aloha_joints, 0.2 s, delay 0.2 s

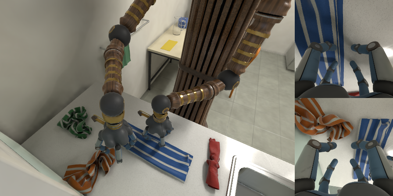R joints 16 53 -71 67 44 -83 -98, 797 -26 1040, 13 2 -99, -79 60 -10, 70, tips 0 -45 179, 45 0 179, 0 45 179, -45 0 179. L joints 1 11 -25 91 5 -101 78, 584 53 933, 0 0 -100, -60 -80 0, 70, tips 0 44 179, 45 0 179, 0 -45 179, -45 0 179. Torso joints 636. Camera 936 250 1701, -53 -40 -75, -61 79 0
[0.013, 0.196, -0.440, 1.580, 0.086, -1.755, 1.362, 0.36, 0.000, 0.044, 0.179, 0.045, 0.000, 0.179, 0.000, -0.045, 0.179, -0.045, 0.000, 0.179, 0.273, 0.917, -1.246, 1.170, 0.765, -1.457, -1.703, 0.36, 0.000, -0.045, 0.179, 0.045, 0.000, 0.179, 0.000, 0.045, 0.179, -0.045, 0.000, 0.179, 0.636]

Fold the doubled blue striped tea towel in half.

[0.013, 0.194, -0.439, 1.569, 0.085, -1.740, 1.359, 0.36, 0.000, 0.045, 0.179, 0.045, 0.000, 0.179, 0.000, -0.045, 0.179, -0.045, 0.000, 0.179, 0.272, 0.918, -1.246, 1.168, 0.766, -1.457, -1.703, 0.36, 0.000, -0.045, 0.179, 0.045, 0.000, 0.179, 0.000, 0.045, 0.179, -0.045, 0.000, 0.179, 0.636]
